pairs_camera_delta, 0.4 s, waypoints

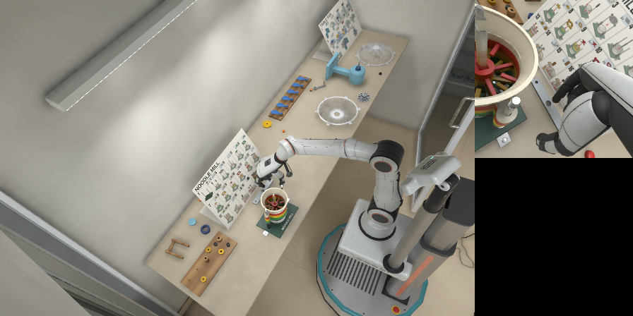R 176 134 1685, 28 58 76, -96 13 25, 47, tips 22 19 177, 22 113 178, 9 62 105, -14 57 93, -30 55 84. Base. Camera 1527, -16 -58 -80

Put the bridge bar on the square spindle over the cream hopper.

position x=+0 y=+10 z=+23 rotation rx=+0.4 ry=-0.9 rz=-1.0 grip=+4 thumb thumb_x=+0 thumb_y=-2 thumb_z=+0 index index_x=+0 index_y=+3 index_z=+0 middle middle_x=+0 middle_y=+0 middle_z=+1 ring ring_x=+0 ring_y=+0 ring_z=+1 little little_x=+1 little_y=+0 little_z=-1 | base forward=+0 left=+0 turn_left=+0.0
